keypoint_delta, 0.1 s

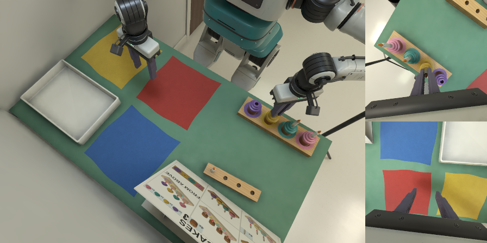R -129 674 462, 0 100 0, -77 0 64, 64. L 332 717 318, 0 100 0, -98 0 -18, 11. Base. Camera 1590, 0 93 37, 100 0 0

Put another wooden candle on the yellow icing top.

R500500500 L500500500481500496519500503 B500500500
